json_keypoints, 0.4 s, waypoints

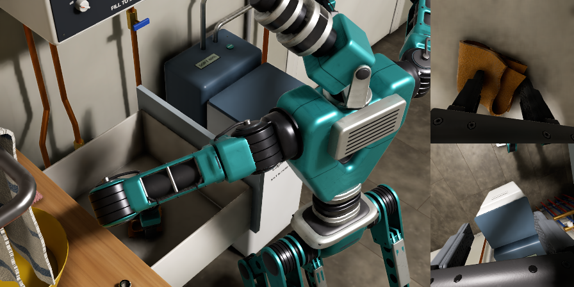R 380 -195 1018, 0 0 -100, 0 100 0, 94. L 330 359 653, 23 -6 -97, -93 27 -24, 56. Camera -669 788 2041, 59 -38 -71, -54 -84 0
{"right": {"points": [379.8, -195.1, 1138.2, 379.8, -252.1, 1018.1, 379.8, -138.1, 1018.2]}, "left": {"points": [302.4, 366.4, 769.8, 294.9, 368.9, 644.3, 365.5, 348.6, 662.4]}}

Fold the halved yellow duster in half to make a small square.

{"right": {"points": [380.1, -194.8, 1138.1, 380.1, -251.8, 1018.1, 380.1, -137.8, 1018.1]}, "left": {"points": [302.1, 366.4, 767.6, 301.1, 367.3, 642.7, 365.7, 348.7, 661.5]}}
